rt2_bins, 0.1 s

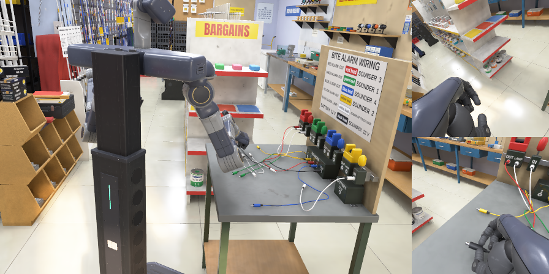R 578 -200 30, 37 33 -87, 67 -74 0, 1, tips 17 34 106, 18 56 109, 7 44 68, -10 41 60, -22 40 54. L 363 391 183, 4 -25 -97, -98 -17 1, 8, tips 18 -31 106, 18 -64 108, 6 -43 74, -10 -40 66, -21 -39 60. Base. Camera -1000 -768 661, 85 41 -33, 45 -89 5

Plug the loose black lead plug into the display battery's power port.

0 126 124 131 128 128 124 255 128 130 127 129 126 126 128 128 127 128 128 127 128 128 128 128 128 128 128 128 128 233 128 128 128 128 128 128 128 128 128 128 128 128 128 128 128 128 128 128
